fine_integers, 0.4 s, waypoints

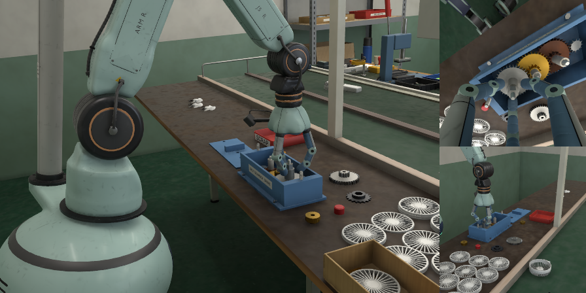R 352 -84 74, 0 0 -100, 96 27 0, 33, tips 0 -24 146, 21 12 146, -21 12 147. Camera -306 -776 466, 53 78 -33, 82 -58 -7
35210,-8367,7444,-18934,-25027,47,3253,0,-2426,14632,2105,1218,14645,-2094,1216,14674

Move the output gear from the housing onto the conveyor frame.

35148,-8289,6844,-18938,-25042,37,3126,0,-2231,14631,1909,1124,14643,-1847,1064,14678
